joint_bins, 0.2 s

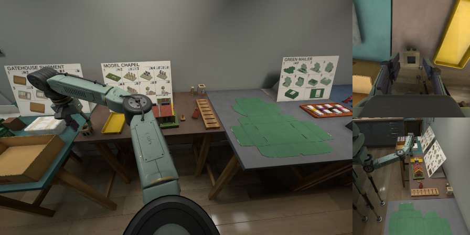R joints -10 97 -80 64 92 -102 67, 692 431 911, 0 0 -100, 15 -99 0, 57. Torso joints 611. Base. Head -5 43. Camera 239 -7 1347, 73 -7 -68, -9 -100 0

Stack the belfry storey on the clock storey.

129 123 127 131 125 131 129 120 128 128 128 128 128 128
